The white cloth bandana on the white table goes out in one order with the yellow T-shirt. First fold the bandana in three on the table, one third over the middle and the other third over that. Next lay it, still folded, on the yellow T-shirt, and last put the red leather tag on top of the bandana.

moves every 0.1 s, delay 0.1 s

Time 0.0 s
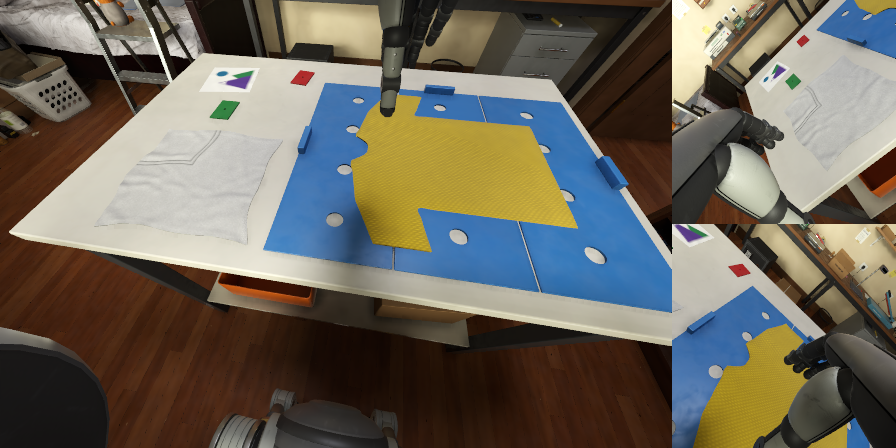C558 R512528309500600500516500599081t513490603i518589604m503590605r489590602l476588586e587495280 L392524274500600500484500401081t513510603i518411604m503411605r489410602l476412586e373534197 E509558

hold
Lm500501500
Li498500500m500516499r500509501l500502501
Li497500500m500537488r500536496l502520506
Li496500500m501547468r502553473l505545497
Li497500500m502534463r502543457l506551473
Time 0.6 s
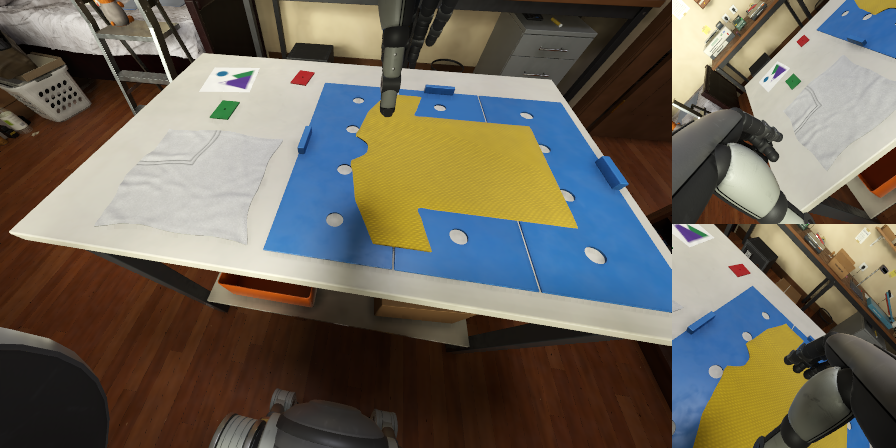C558 R512528309500600500516500599081t513490603i518589604m503590605r489590602l476588586e587495280 L392524274500600500484500401068t513510603i515411604m504449592r489448596l479436591e373534197 E509558

Lr502519463l503531461
Ll501510471
Lm500501495l501500489
Lm500500496r500500496l501500495
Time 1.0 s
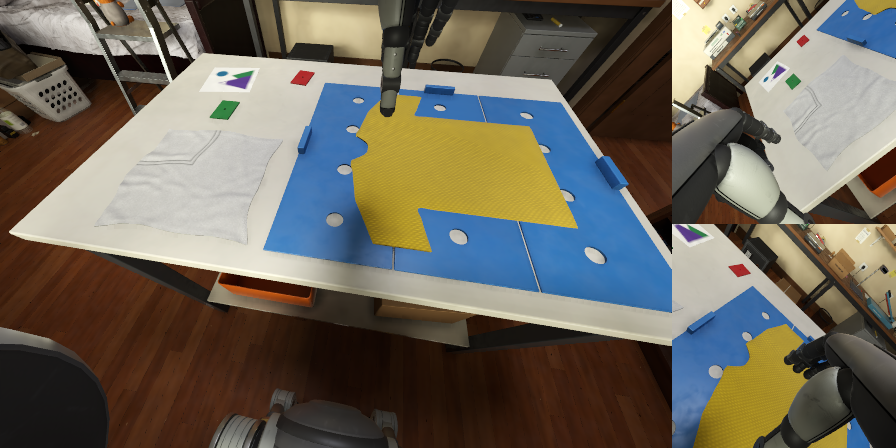C558 R512528309500600500516500599081t513490603i518589604m503590605r489590602l476588586e587495280 L392524274500600500484500401061t513511603i513411604m505464565r491467559l482468554e373534197 E509558

Rm500499500 Lr500500498l501500498
Ri498500500m500484499r500491501l500498501 Lr500500498l500500498
Ri496500500m500463488r500464495l502480506
Ri496500500m501453468r502447473l505455497
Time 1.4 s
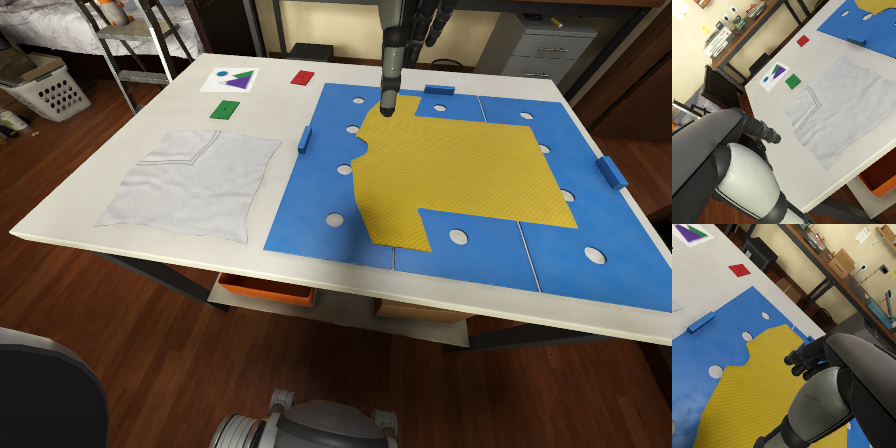C558 R512528309500600500516500599077t513490603i516589604m503570603r489575603l477582589e587495280 L392524274500600500484500401061t513511603i513411604m505463563r491467556l482468551e373534197 E509558

Ri497500500m502465463r502458456l506449473 Lr500499499l500499499
Rm501485474r502481463l503469461
Rl501490471
Rm500499495l500500487
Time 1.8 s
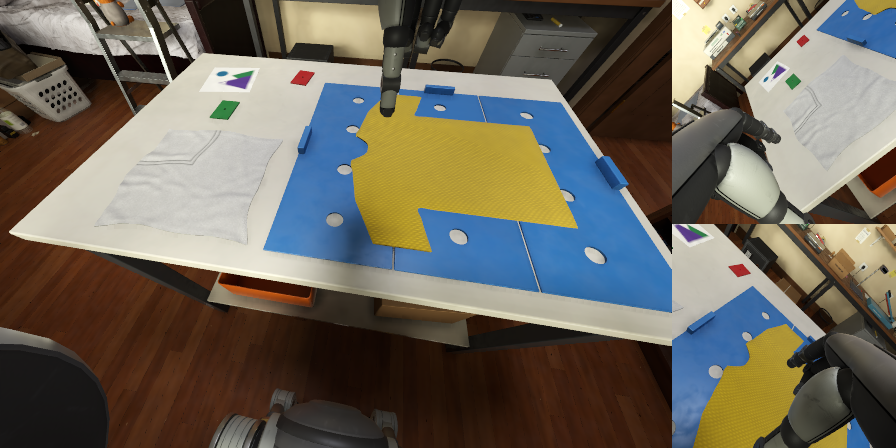C558 R512528309500600500516500599061t513489603i513589604m505536566r491533559l482532555e587495280 L392524274500600500484500401061t513511603i513411604m505463563r492466555l482467550e373534197 E509558

Rm500500496r500501496l501500495
R500505501l501501497e500510506 L500504501e500505504
R500514503499500500500r500500498e499528516 L500512503499500500500e500516510
R501524504498500500500e498542523 L501520504498500500500e502525513
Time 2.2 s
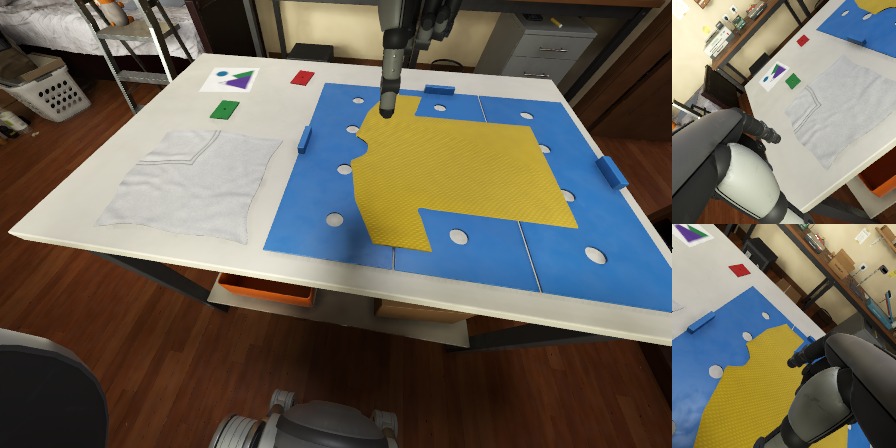C558 R512529308500600499516501599061t513489603i513589604m505536563r491534556l482533550e587498282 L392524273500600500484499401061t513511603i513411604m505463563r492466555l482467550e373536198 E509558

R501528503e497544524 L501525504e504530511
R500524499e496538521 L500524499e506530506
R499517497e495530517 L499519497e506526503
R499512498501500500500e495524515 L499515497501500500500e506522502
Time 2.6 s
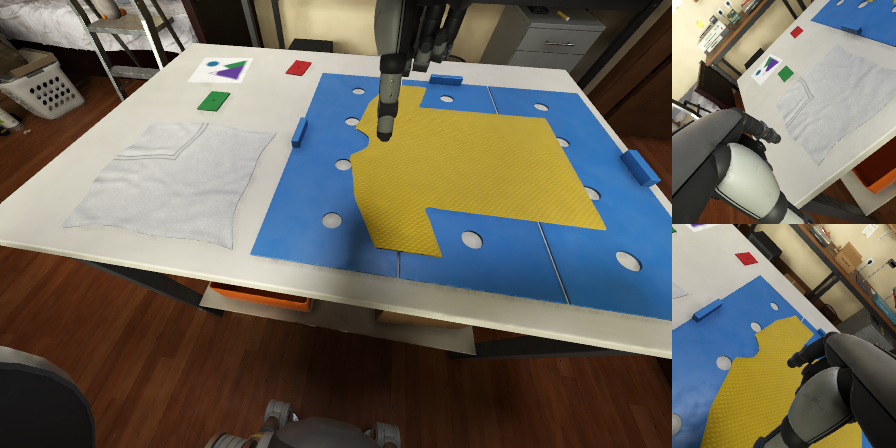C558 R511529301500600499516501599061t513489603i513589604m505536563r492533556l482533550e584504283 L391524266499600499484499401061t513511603i513411604m505463563r492466555l482467550e374537194 E509558

R500507498501500500500e495517513 L500509498e504518503
R500501498501500500500e496506506 L500503498501500500500
R500497498e498500501 L500499498
hold
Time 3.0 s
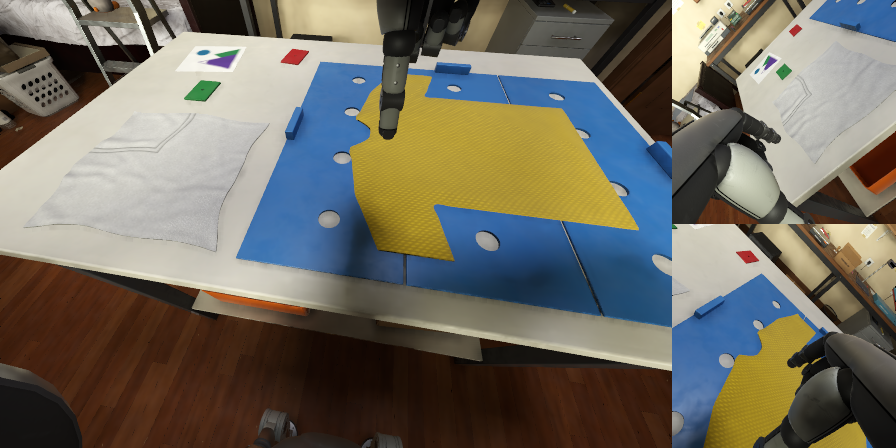C558 R510524298500600500516500599061t513489603i513589604m505536563r492533556l482533550e582503284 L390521262500600500484500401061t513511603i513411604m505463563r492466555l482467550e374537192 E509558

L500501500500500500500
hold
E503499
E510497
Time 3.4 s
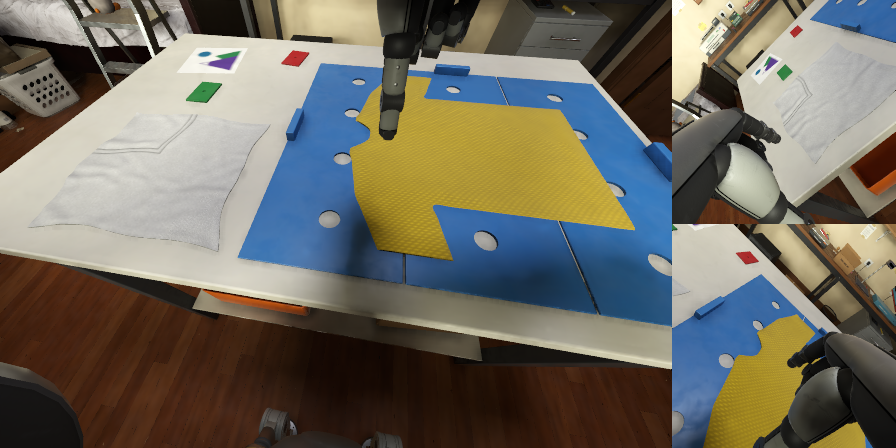C558 R510525298500600500516500599061t513489603i513589604m505536563r492533556l482533550e582504284 L390521263500600500483500401061t513511603i513411604m505463563r492466555l482467550e374537192 E509558

E514496
L500501501
hold
hold
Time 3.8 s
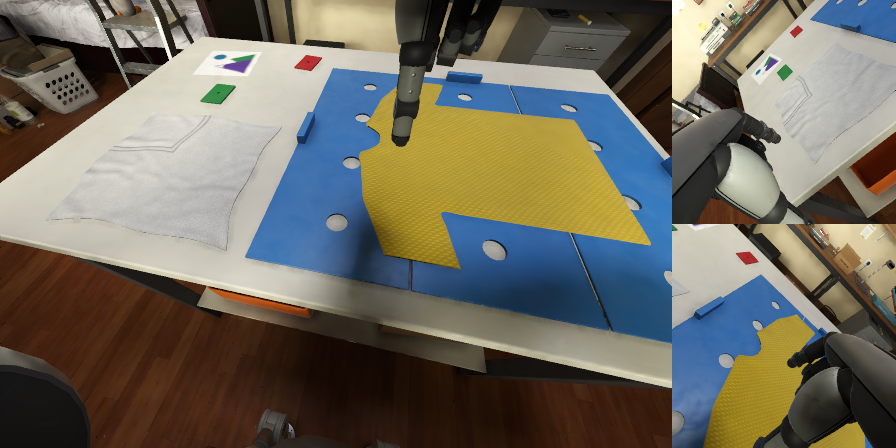C557 R513525297500600500521500598061t513489603i513589604m505536563r492533556l482533550e585504280 L392521268500600500479500402061t513511603i513411604m505463563r492466555l482467550e373537198 E512557

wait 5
R499501500
R497502499498500501500
R495505498495500503500e499500500
R493507496493500504500
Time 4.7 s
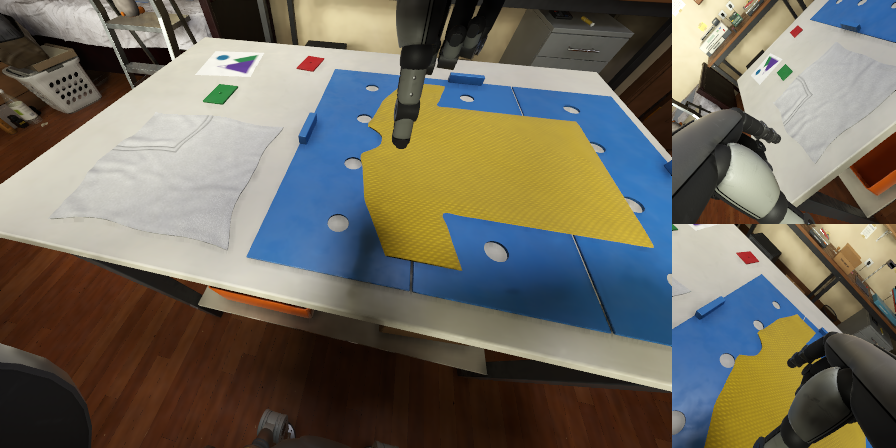C557 R512527296498600496521504598061t513489603i513589604m505536563r492533556l482533550e585505280 L392522268500600500479500402061t513511603i513411604m505463563r492466555l482467550e373537198 E512557

R491508494491500505500e500500500
R489510493488501507500e500500500
R487510491486502509500e500501500
R484511489484502510500e500502501
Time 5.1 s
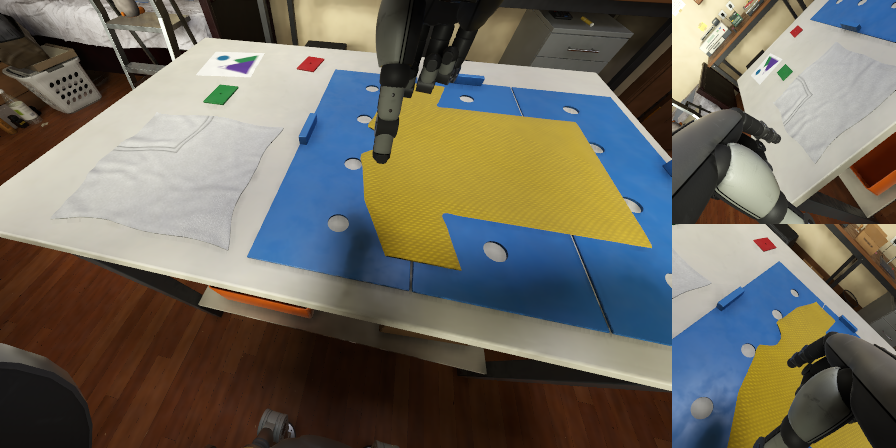C557 R508530294490598483521519596061t513489603i513589604m505536563r492533556l482533550e584505280 L392522268500600500479500402061t513511603i513411604m505463563r492466555l482467550e373538198 E512557

R482510487482503511500e499502501
R480509485479505512500e499504502
R478506483476507514500e499505502
R476502483474509515500e499504502
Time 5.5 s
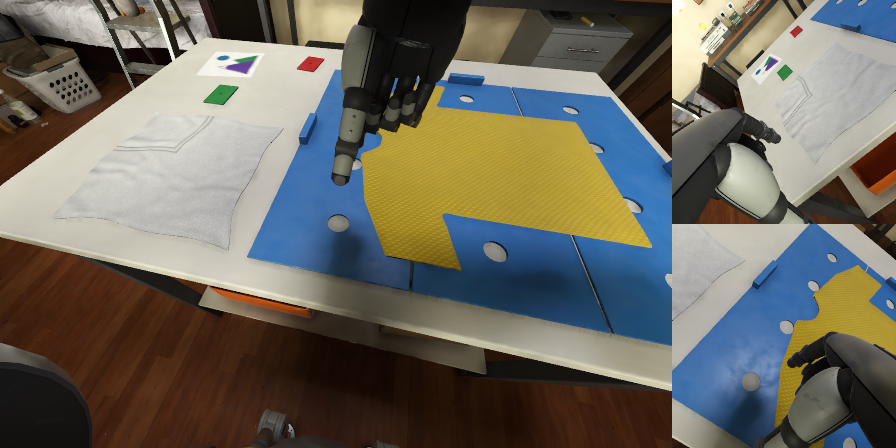C557 R500534287472586458521548585061t513489603i513589604m505536563r492533556l482533550e584506281 L392522268500600500479500402061t513511603i513411604m505463563r492466555l482467550e373538198 E512557

R474498483472511515500e500502501
R472493485470514516500e499502501
R471487488467516516500e499506502
R470482493465519516500e499506502
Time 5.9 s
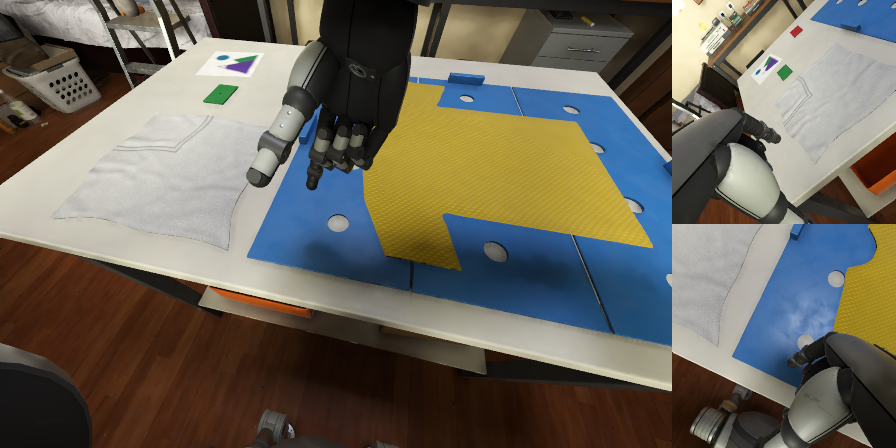C557 R487531279446554435518583553061t513489603i513589604m505536563r492533556l482533550e583508281 L392522268500600500479500402061t513511603i513411604m505463563r492466555l482467550e373538198 E512557

R470477500463521516500e498505502
R471472508461523515500e500504501
R472469518458526514500e498505502
R474468530456528513500e498506502
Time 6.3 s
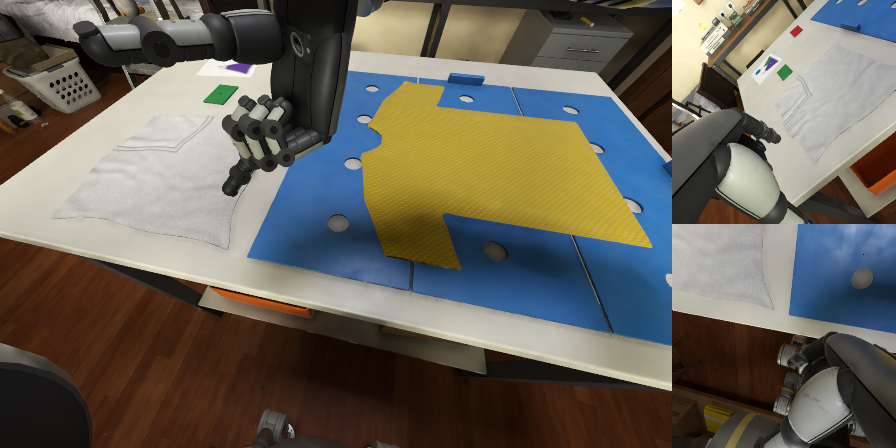C557 R472517282416496447503599488061t513489603i513589604m505536563r492533556l482533550e582509282 L392522268500600500479500402061t513511603i513411604m505463563r492466555l482467550e373538198 E512557

R478469541455529512500e498506502
R483472552454530511500e498506502
R489478563452530510500e498506502
R495485571451531510500e498506502
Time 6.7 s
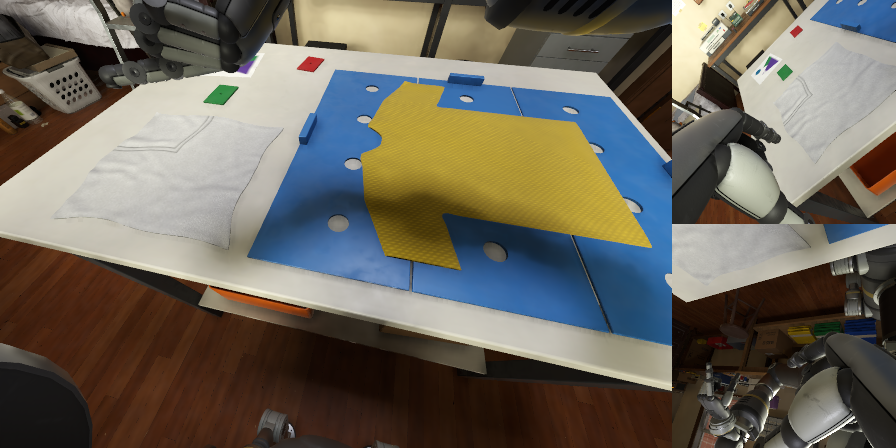C557 R465505302407464494475575439061t513489603i513589604m505536563r492533556l482533550e581512283 L392522268500600500479500402061t513511603i513411604m505463563r492466555l482467550e373538198 E512557

R501493576451531510500e498506502
R506500577452531510500e496505503
R509506576454531509500e493503504
R509510570458530508500e489500505
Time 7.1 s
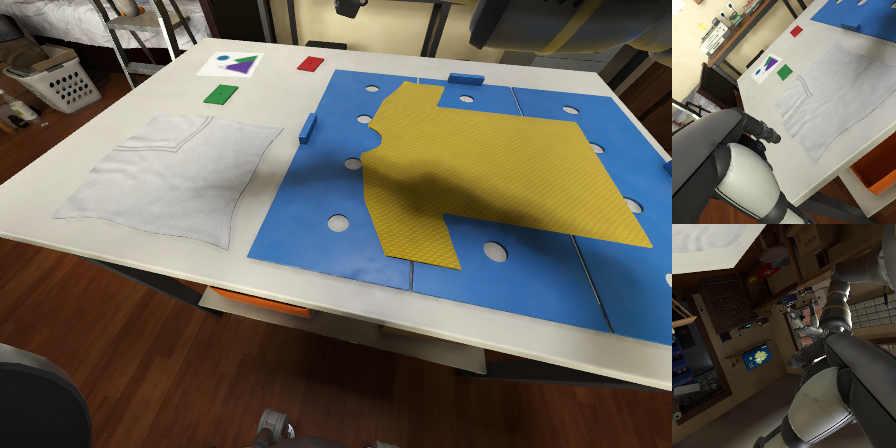C557 R466503336425472559435516426061t513489603i513589604m505536563r492533556l482533550e579513284 L392522268500600500479500402061t513511603i513411604m505463563r492466555l482467550e373538198 E512557

R504510560463529507500e483497507
R496508546469527503500
R486506530475522498500
R479503516480518493500e470491508
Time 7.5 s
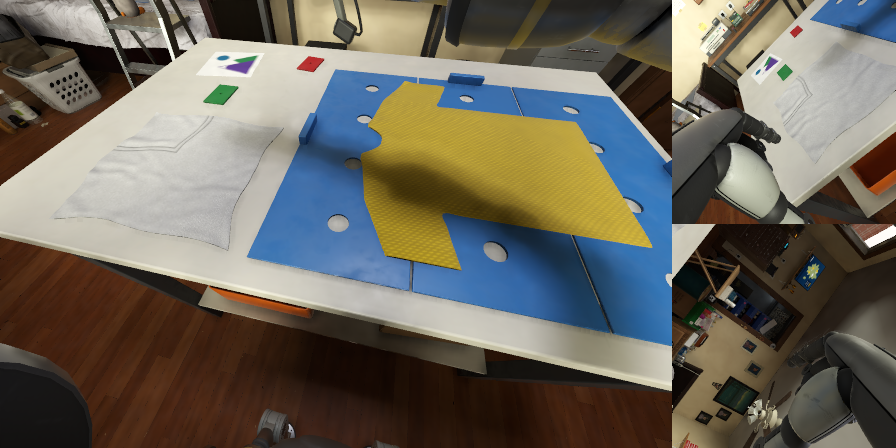C557 R468509361457508590411480459061t513489603i513589604m505536563r492533556l482533550e570510287 L392522268499600500479500402061t513511603i513411604m505463563r492466555l482467550e373538198 E512557

R474504505483514490500e466491508
R473508496483509487500e467492506
R477512493481507487500e467493505
R483519491478506487500e469496504
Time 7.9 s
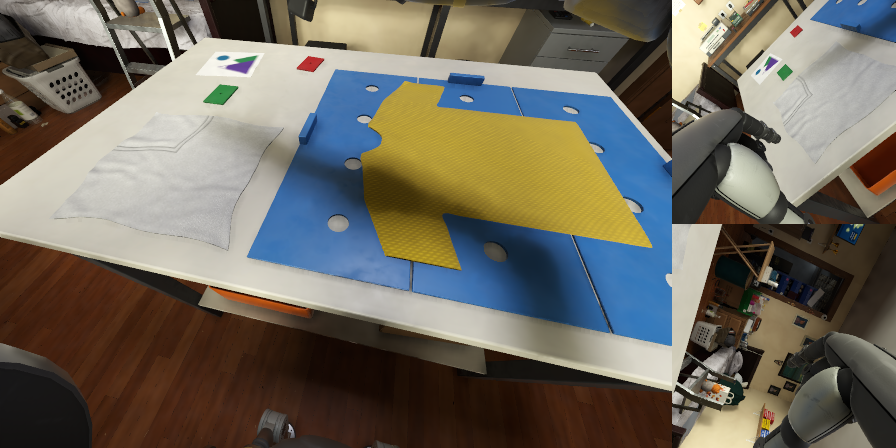C557 R458512363477537590403486481061t513489603i513589604m505536563r492533556l482533550e556507290 L392522268499600500479500402061t513511603i513411604m505463563r492466555l482467550e373538198 E512557

R491526492474506488500e472498503
R499531493470507490500
R506533494468507493500
R510532494468508496500e485505501
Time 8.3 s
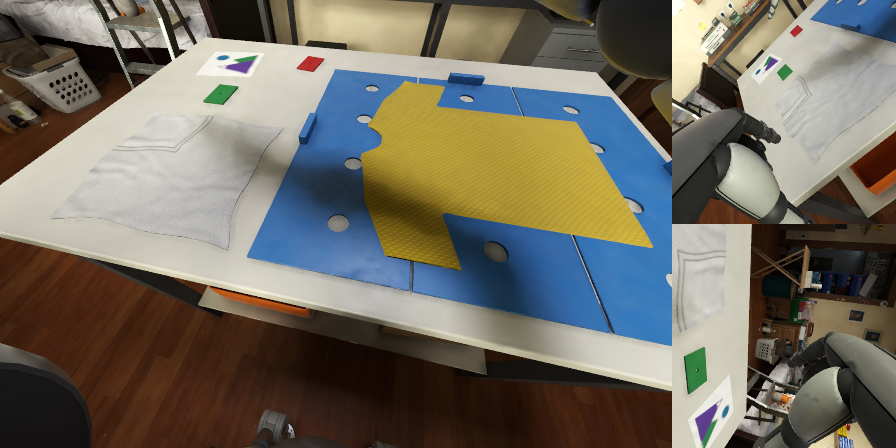C557 R456525359494572569400497494061t513489603i513589604m505536563r492533556l482533550e546507291 L392522268500600500479500402061t513511603i513411604m505463563r492466555l482467550e373538198 E512557

R512530493470508498500e487505502
R512525493472508499500e490505501
R511521492474507501500e491506502
R510517492476506501500e492506501
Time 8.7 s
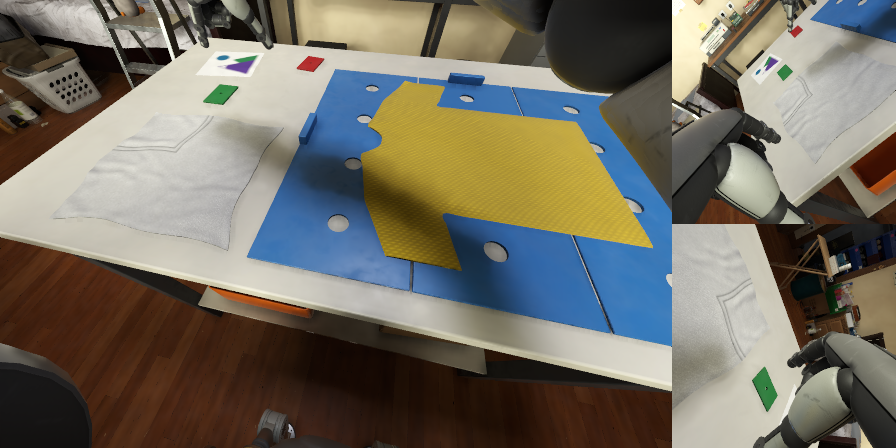C557 R461537354501595532400499506061t513489603i513589604m505536563r492533556l482533550e541510292 L392522268500600500479500402061t513511603i513411604m505463563r492466555l482467550e373538198 E512557

R508513492479504501500e493505500
R506509492482503502500e493505501
R505507494485503502500e495504500
R504504495488503501500
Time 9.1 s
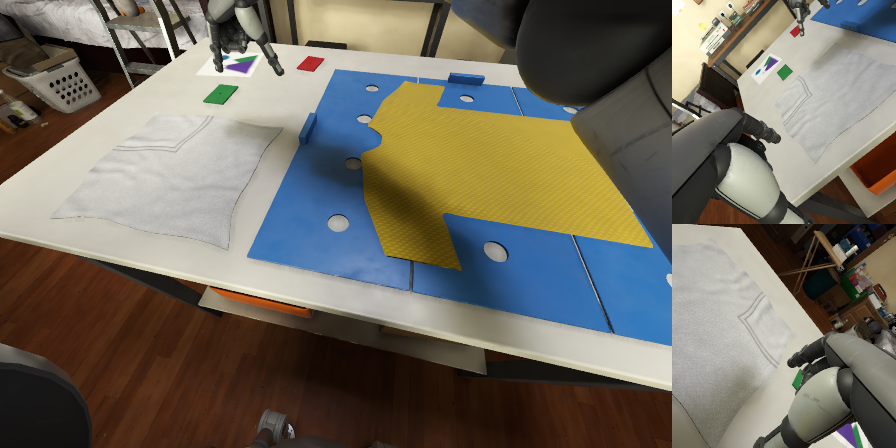C557 R464543350500600503401500512061t513489603i513589604m505536563r492533556l482533550e539512292 L392522268500600500479500402061t513511603i513411604m505463563r492466555l482467550e373538198 E512557

R503504495491502501500
R502503497494501501500
hold
hold
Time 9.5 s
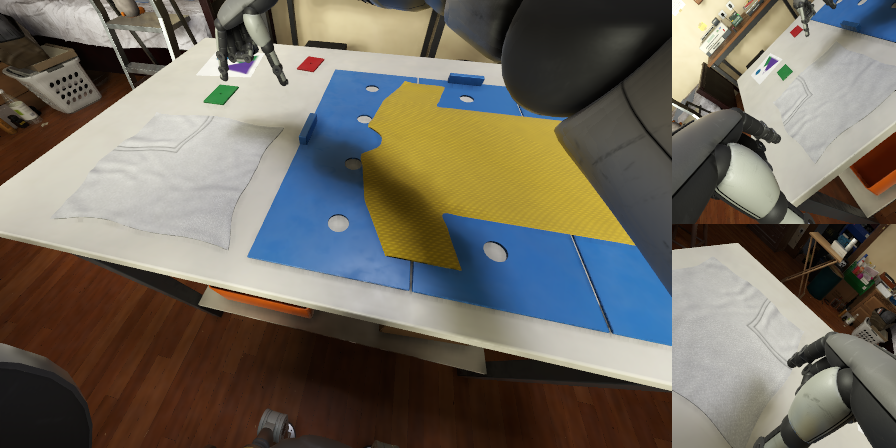C557 R465544348498600491401500515061t513489603i513589604m505536563r492533556l482533550e538513292 L392522268500600500479500402061t513511603i513411604m505463563r492466555l482467550e372538198 E512557

hold
hold
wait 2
L499501502500501500500e499502503
L498503504500502501500e498505507
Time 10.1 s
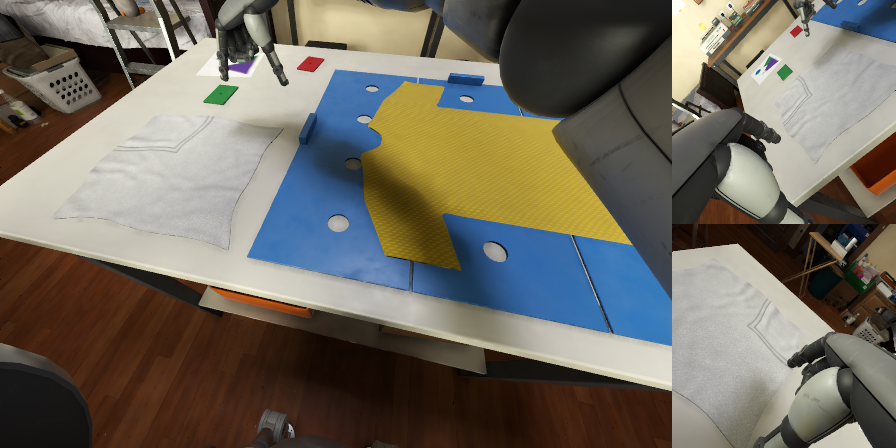C557 R465544348499600492401500514061t513489603i513589604m505536563r492533556l482533550e538513292 L392522268500600500479500402061t513511603i513411604m505463563r492466555l482467550e372538198 E512557

L498504506501503502500e498506508
L498505508501503502500e498506508
L497506510501504503500e497508512
L497507512501505504500e496510515
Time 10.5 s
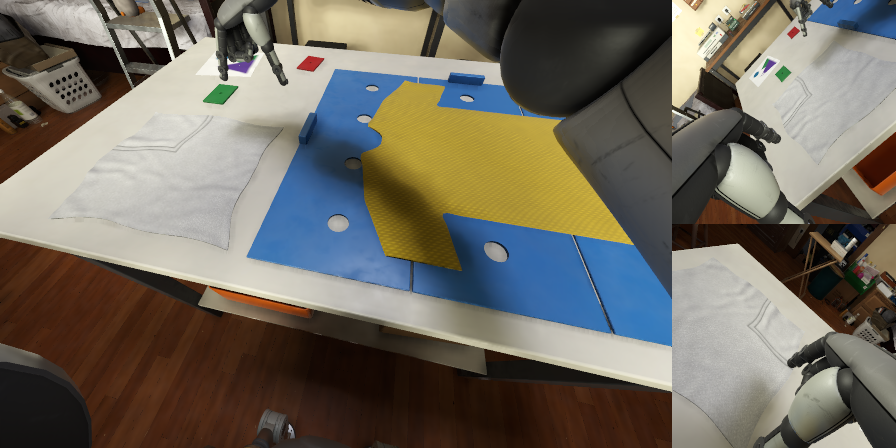C557 R465544348499600492401500514061t513489603i513589604m505536563r492533556l482533550e538513292 L391524271497600501474500403061t513511603i513411604m505463563r492466555l482467550e371541202 E512557

L497507515502506504500e498509517
L498507516502507505500e497509519
L498507518502508506500e497507521
L498506520502508507500e496508522
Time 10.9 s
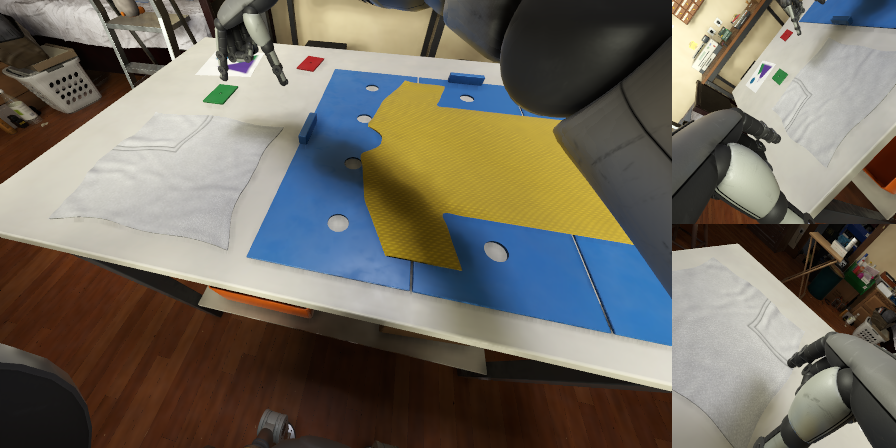C557 R465544348499600492401500514061t513489603i513589604m505536563r492533556l482533550e538513292 L389527277491599504465501406061t513511603i513411604m505463563r492466555l482467550e370545210 E512557

Re501499500 L499506522502509509500e496507525
L500506525502510510500e497507528
R500497500 L501502525503510510500e497505527
L502501524503510510500e498504528
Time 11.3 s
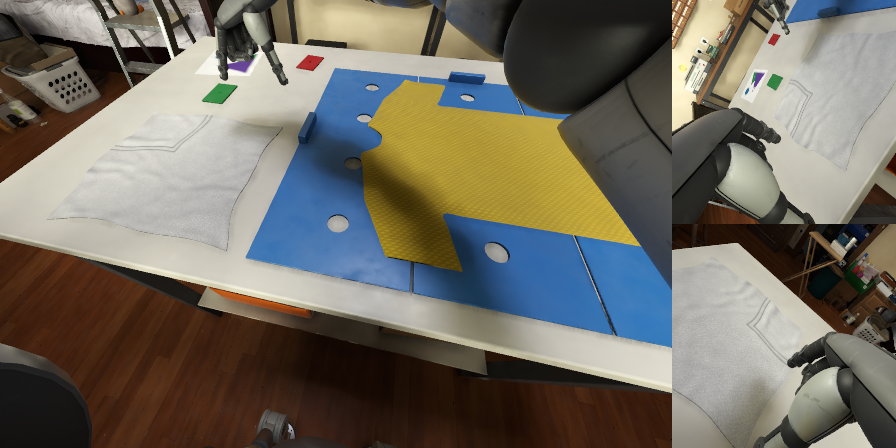C557 R465544348498600492401500515061t513489603i513589604m505536563r492533556l482533550e538512292 L389529287479597510452498412061t513511603i513411604m505463563r492466555l482467550e369547221 E512557

L504502528503511511500e499502529
L505500527502511511500e499500529
L507499525502511509500e500498528
L511499526501512507500e501497528
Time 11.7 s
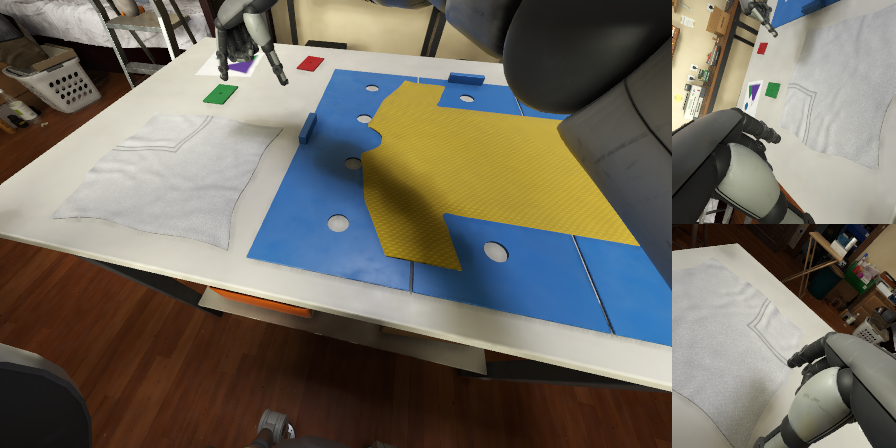C557 R465544348499600492401500514061t513489603i513589604m505536563r492533556l482533550e538512292 L390529299466593517440493420061t513511603i513411604m505463563r492466555l482467550e368547234 E512557

L513500524500512505500e502497527
L516500522499512503500e502496525
L518502521498512500500e502496522
L519502519497512498500e503495522
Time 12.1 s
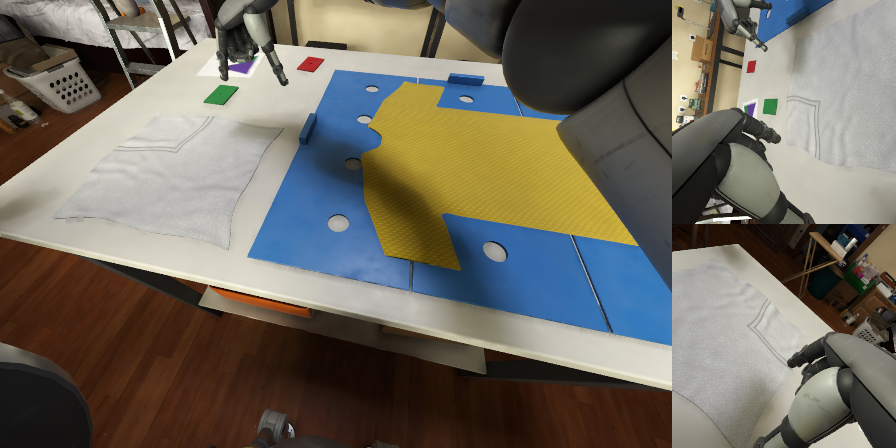C557 R465544348499600492401500514061t513489603i513589604m505536563r492533556l482533550e538513292 L396529309464591523427488432061t513511603i513411604m505463563r492466555l482467550e369545245 E512557

L520502517496512497500e503495521
L520501516496511497500e503493520
L520502515496510497500e503492518
L519501514496510498500e503491517
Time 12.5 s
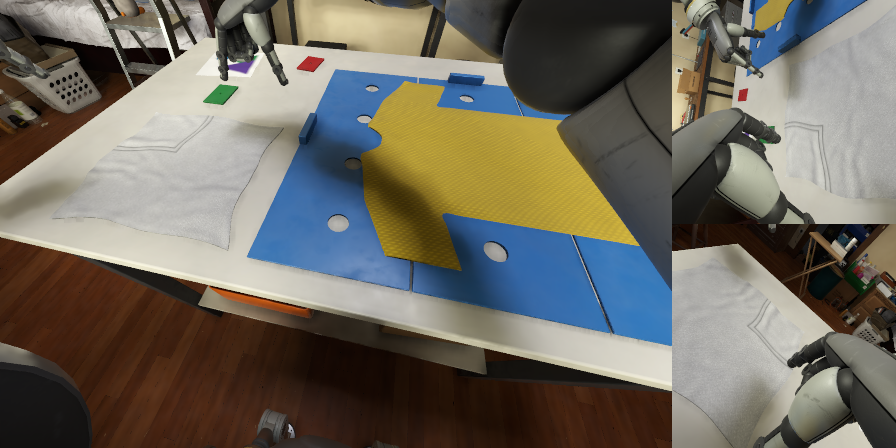C557 R465544348499600492401500514061t513489603i513589604m505536563r492533556l482533550e538512292 L405530316472593523417488446061t513511603i513411604m505463563r492466555l482467550e370542253 E512557

L517500513496510498500e503490516
L515500512496509498500e504489516
L514500511495508499500e503488514
L512500510495507499500e502487511
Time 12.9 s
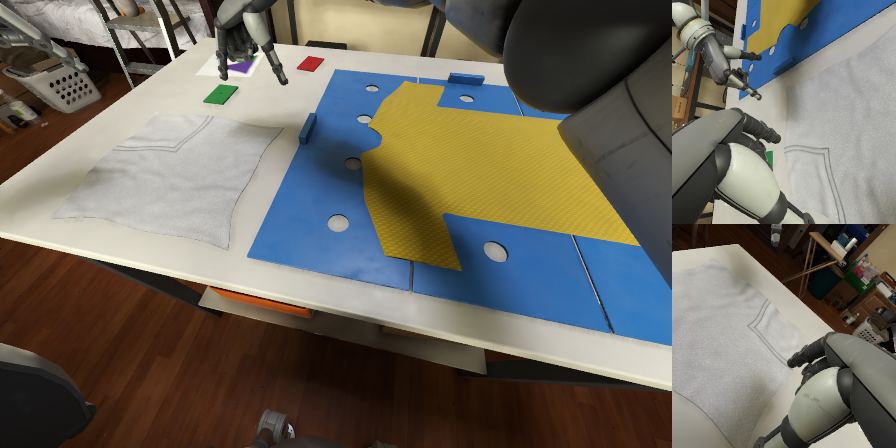C557 R465544348499600492401500514061t513489603i513589604m505536563r492533556l482533550e538512292 L412530322477595520410487459061t513511603i513411604m505463563r492466555l482467550e371537259 E512557

L509500509496506499500e501487508
L507500508496505499500e501488507
L505499507496504499500e500487504
L502499506496503498500e500487503
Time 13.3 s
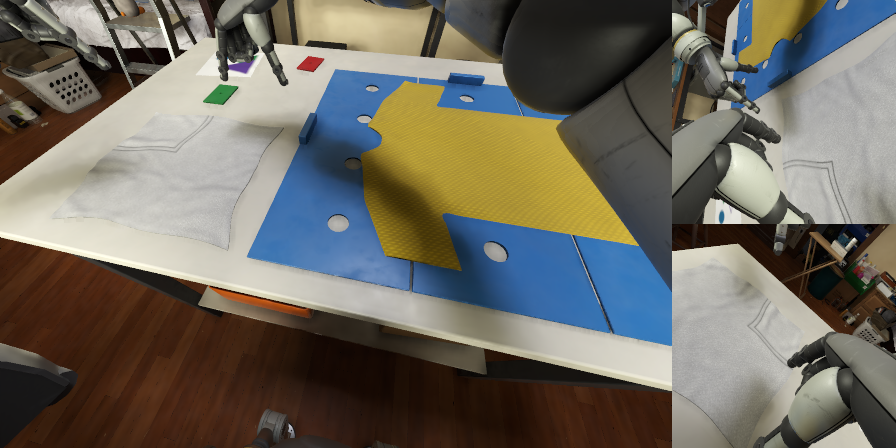C557 R465544348499600492401500514061t513489603i513589604m505536563r492533556l482533550e538512292 L416530325479597516406485468061t513511603i513411604m505463563r492466555l482467550e372531262 E512557

L500500505496502498500e500488502
L498501505496501499500e499488499
L496501504496501499500e499488499
L495501504496500498500e499489499
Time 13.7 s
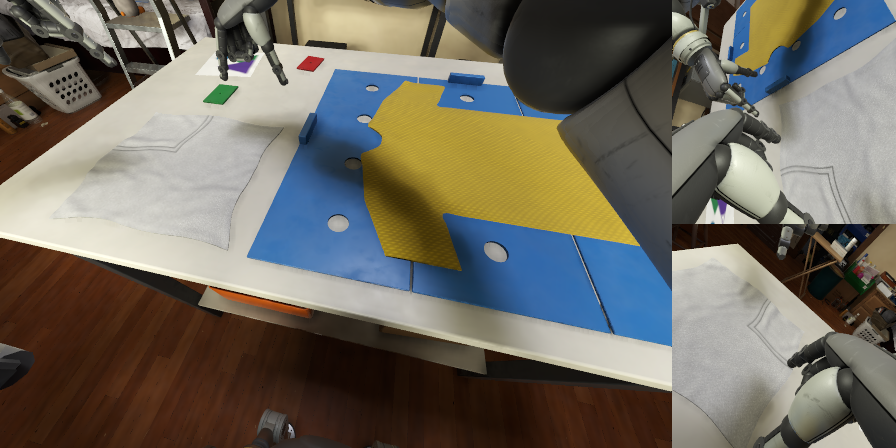C557 R465544348499600492401500514061t513489603i513589604m505536563r492533556l482533550e538513292 L416530327482598510405485472061t513511603i513411604m505463563r492466555l482467550e371527262 E512557

L494502504496499497500e498490497
L492501503497499497500e498491496
L490501501497498497500e498493496
L490503501497498497500e497495494
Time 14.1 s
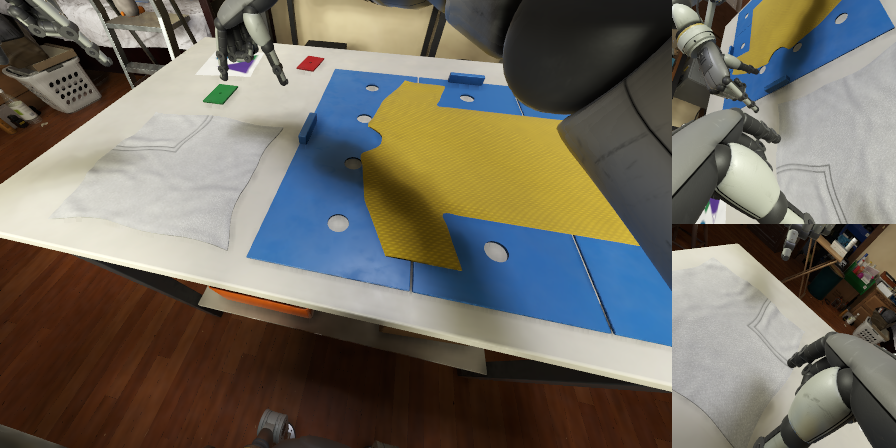C557 R465544348499600492401500514061t513489603i513589604m505536563r492533556l482533550e538512292 L413530329485599505405487471061t513511603i513411604m505463563r492466555l482467550e371523261 E512557

L491504502497498497500e497495494
L490503502497498497500e497496495
L490503500498497497500e498497495
L490504500498497497500e498499495
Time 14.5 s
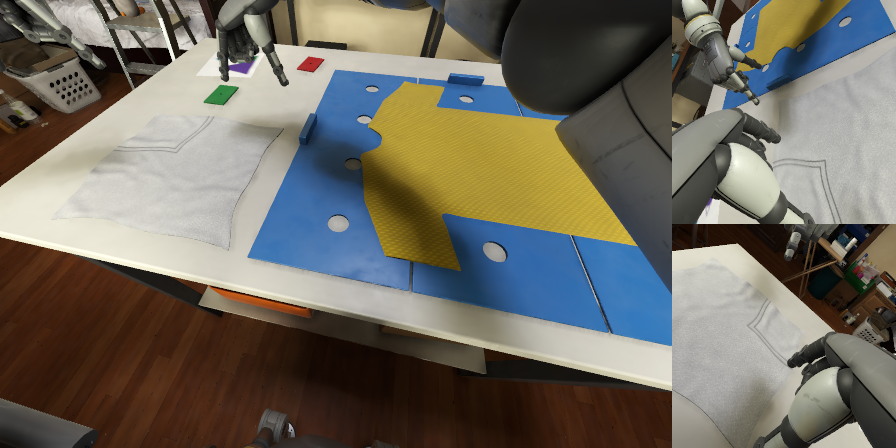C557 R465545348499600492401500514061t513489603i513589604m505536563r492533556l482533550e538513292 L409532329490599500405490469061t513511603i513411604m505463563r492466555l482467550e370522259 E512557

L491504501498498497500e498499496
L491503500498498497500e498498496
L491503500498497497500
L492504500499498497500
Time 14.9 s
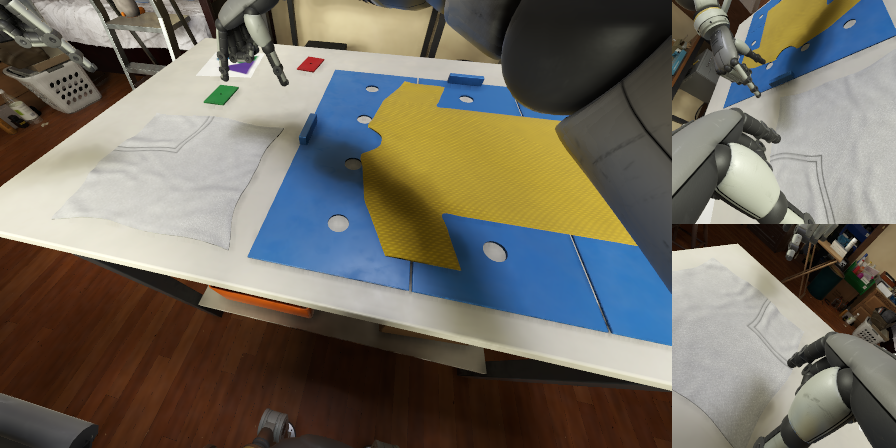C557 R465545348499600492401500514061t513489603i513589604m505536563r492533556l482533550e538513292 L405533329494600497406494465061t513511603i513411604m505463563r492466555l482467550e369521257 E512557

L493504500499498497500
L494503500499498498500
L495503500499498498500
L495503500499499498500
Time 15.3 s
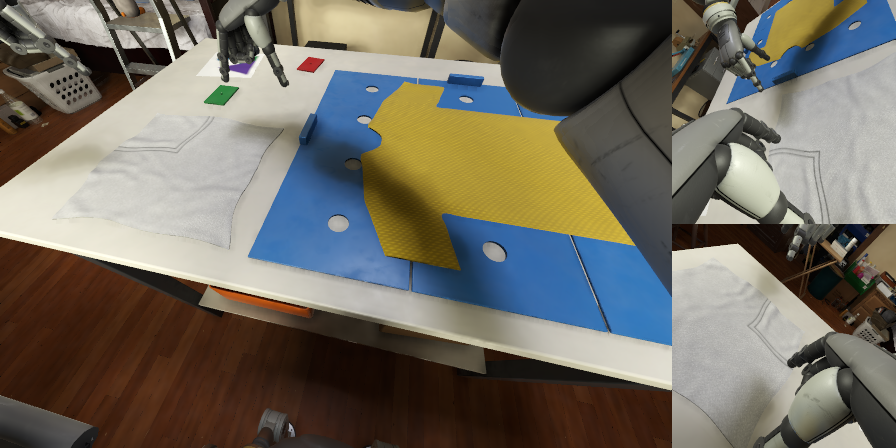C557 R465545348499600492401500514061t513489603i513589604m505536563r492533556l482533550e538513292 L402535329498600495407497463061t513511603i513411604m505463563r492466555l482467550e369521255 E512557

L496502500
L497501500500499499500
hold
hold
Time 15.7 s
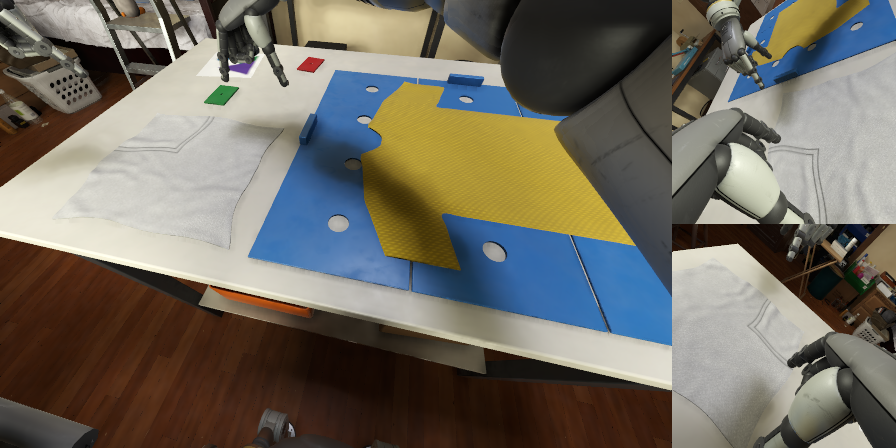C557 R465545348499600492401500514061t513489603i513589604m505536563r492533556l482533550e538513292 L401536329501600495408498461061t513511603i513411604m505463563r492466555l482467550e368521254 E512557

L500501500
hold
hold
hold
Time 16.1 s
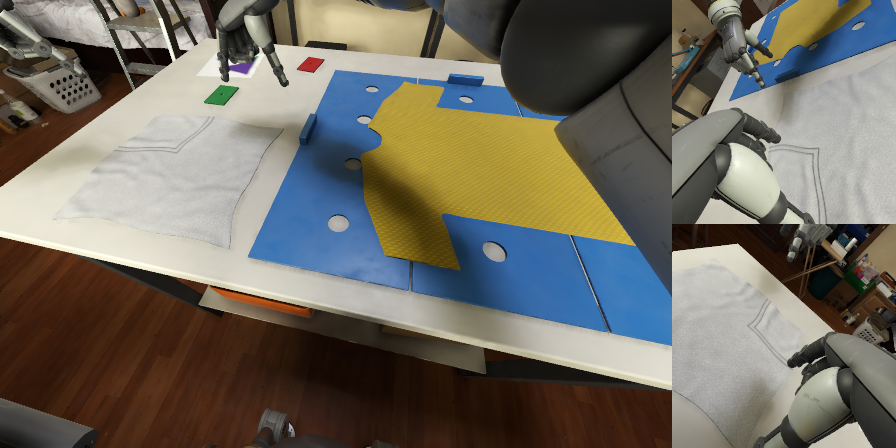C557 R465545348499600492401500514061t513489603i513589604m505536563r492533556l482533550e538513292 L401536329501600495408498461061t513511603i513411604m505463563r492466555l482467550e368521254 E512557

R499504501t500503501i500498501 L502504508499505499500t500497501i500502501
R498508501t500506501i500495501 L503509517499510499500t500494501i500506501
R498513503t500509501i500491501 L504516527499512500500t500491501i500509501
R498515504t500510500i500490500 L505519533499511500500t500490500i500510500
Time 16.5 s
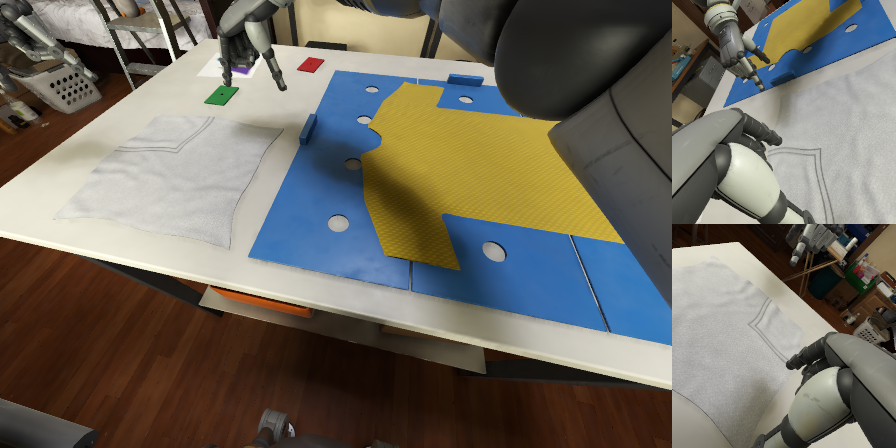C557 R465548349499600492401500514051t513496605i513583606m505536563r492533556l482533550e537515292 L402540336501600493404499472051t513504605i513418606m505463563r492466555l482467550e372524263 E512557

R497517505t500510500i500491500 L507522539500511499500t500490500i500509499
R497520506t500510500i500491500 L507526544500512499500t500490500i500509500
R498520506t500511500i500490500 L507529543500512500500t500489500i500509500
R500519506t500511500i500489500 L507529539499511500500t500489500i500510500
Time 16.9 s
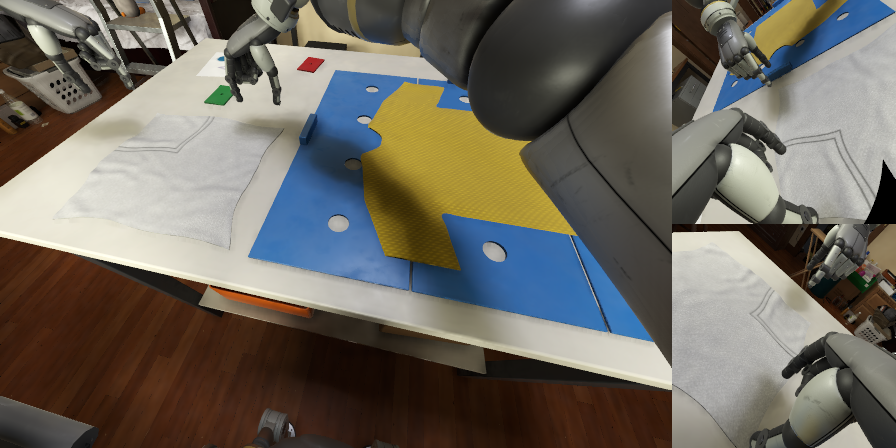C557 R464556351499600491401500514032t513508605i513570606m505536563r492533556l482533550e534519292 L405550353501600492401500489033t513492605i513430605m505463563r492466555l482467550e384529283 E512557

R501516506t500510500i500490500 L505527531499511500500t500490500i500510500
R500513505t500509499i500490499m500500499r500500499 L504524523500512500500t500492499i500510499m500500499r500500499
R500509504t500497500i500499500m501500500r500501500 L502519514500512500500t500503500i499500500m500500499r500501500
R501506502t500498500i499500500 L501513508500511500500t500502500i499500500m500500501r500500501
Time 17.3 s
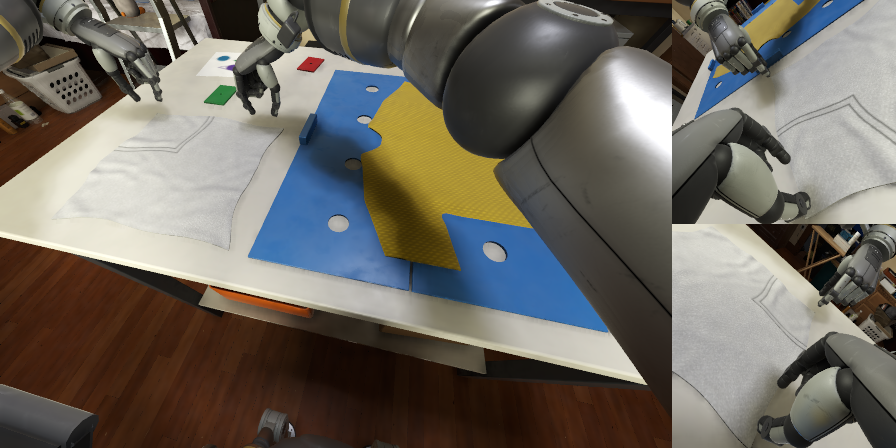C557 R464561353499600492401500514018t513518604i513559605m505536562r492534555l482533550e531522292 L407560363500600491400501506018t513483604i513440605m505463562r492466555l482467550e399529297 E512557

Rt500501500i500501500 L500507503t500499500m500500501
Rt501515497i502484496m500500499r500500499l500500499 L500502501t501484497i502516496m500500499r500499499l500500499
Rt500501500i500499500m499500500r500499500l500499500 Lt500499500i500501500m500500499r500500499l500501500
Rt499499501 Lt500498500i500502500
